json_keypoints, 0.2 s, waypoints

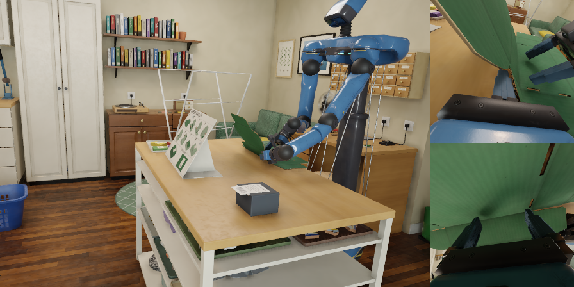R 510 42 859, 64 -4 -77, 9 100 2, 94. L 594 109 863, -1 -94 -34, -100 1 -1, 0. Base. Camera 1487 1576 1309, -38 -90 -22, -93 38 5
{"right": {"points": [433.8, 47.0, 951.0, 505.1, -15.1, 857.7, 515.4, 98.4, 859.6]}, "left": {"points": [595.0, 221.8, 904.3, 584.2, 109.2, 863.0, 604.2, 109.0, 863.1]}, "base": [0.0, 0.0, 0.000]}

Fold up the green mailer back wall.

{"right": {"points": [411.3, 33.4, 955.3, 484.4, -26.5, 861.9, 490.1, 87.3, 862.9]}, "left": {"points": [594.1, 221.5, 905.0, 583.2, 109.0, 863.5, 603.5, 108.8, 863.7]}, "base": [-0.2, 0.0, 0.000]}
